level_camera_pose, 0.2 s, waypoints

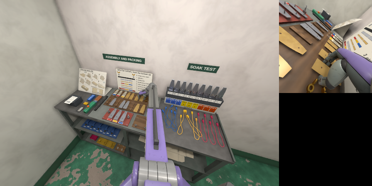R 24 783 870, -2 100 1, -95 -2 31, 41, tips 14 19 122, 23 76 123, 6 76 123, -8 30 74, -18 32 66. Base. Camera 1616, 0 62 78, 100 0 0
R506696468498600501405498531041t500500500i500500500m500500500r500500500l500500500 B500500500

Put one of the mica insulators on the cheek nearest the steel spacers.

R506696468498600501405498531039t501501500r500500499l501500500
